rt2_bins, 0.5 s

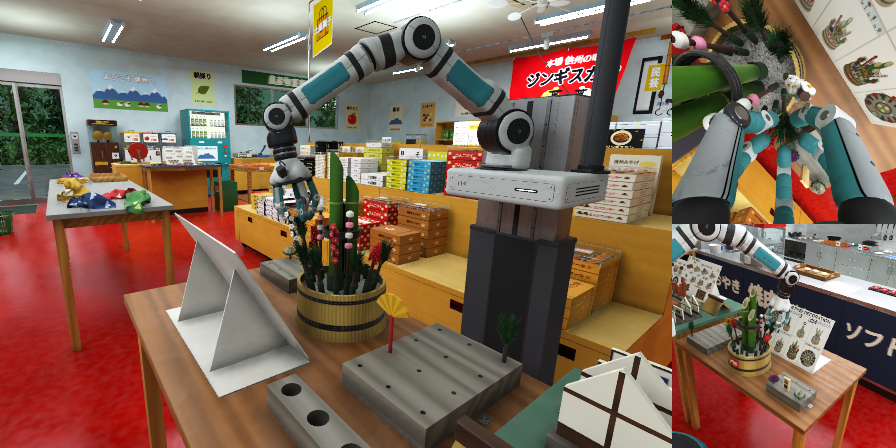R 604 -224 1001, -12 21 -97, -7 -98 -20, 34, tips 0 -23 146, 23 -7 146, 15 21 146, -15 21 145, -23 -7 146. Base. Camera 1084 580 1190, -58 -78 -22, -80 59 2

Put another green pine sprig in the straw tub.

0 127 130 119 128 128 128 224 128 128 128 128 128 128 128 128 128 128 128 128 128 128 128 128 128 128
